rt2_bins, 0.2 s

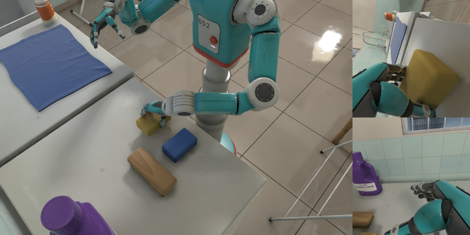R 376 -116 262, 31 79 -53, 94 -34 4, 63, tips 10 -8 81, 14 69 82, 3 70 83, -8 70 80, -19 69 68. L 381 46 50, 31 -11 -94, 0 99 -12, 58, tips 10 0 83, 14 -69 82, 3 -66 83, -8 -67 80, -18 -62 71. Camera 671 448 729, -41 -43 -81, -70 71 -2

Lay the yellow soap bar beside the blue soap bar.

0 128 128 128 128 128 128 0 128 128 128 128 128 128 128 128 128 128 128 128 128 128 128 127 140 120 128 128 128 84 128 128 128 128 128 128 128 128 128 128 128 128 128 128 128
